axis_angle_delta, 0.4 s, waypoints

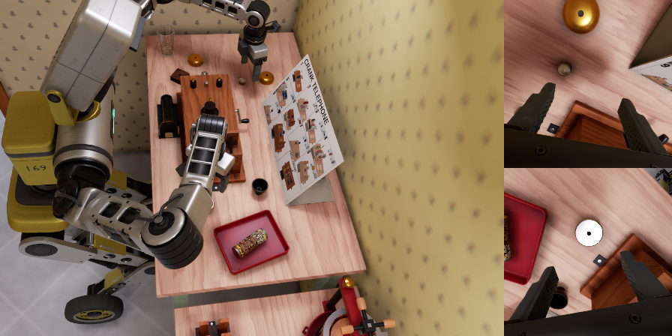R 337 -122 880, 0 1 -100, -78 62 1, 75. L 510 309 846, -1 0 -100, 27 -96 0, 75. Base. Camera 260 -723 1844, 17 54 -83, 98 -15 10

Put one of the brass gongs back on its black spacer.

right position: 0.0 0.0 0.0
left position: 7.6 5.4 -6.5; rotation: 0.02 -0.04 1.00 8.0
base: 0.0 0.0 0.0
